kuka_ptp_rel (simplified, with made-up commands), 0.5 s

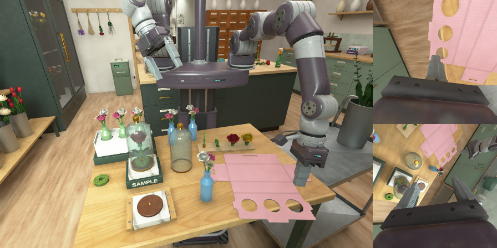R joints 14 -8 13 133 47 41 -21, 350 -147 406, 28 43 -86, 41 76 51, 81. L joints 7 65 6 76 12 24 63, 579 233 120, 17 -7 -98, -97 15 -18, 0. Torso joints 888. Base. Camera 982 -115 535, -89 3 -46, 5 100 -2

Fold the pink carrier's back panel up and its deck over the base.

R: PTP_REL {A1 -14.36, A2 22.01, A3 3.24, A4 -6.32, A5 20.53, A6 -2.97, A7 9.18}
R: GRIP(75.1)
L: PTP_REL {A1 1.08, A2 19.69, A3 -6.31, A4 -22.21, A5 -11.42, A6 4.95, A7 10.00}
L: GRIP(0.1)
SET_torso({t1 -2.3})
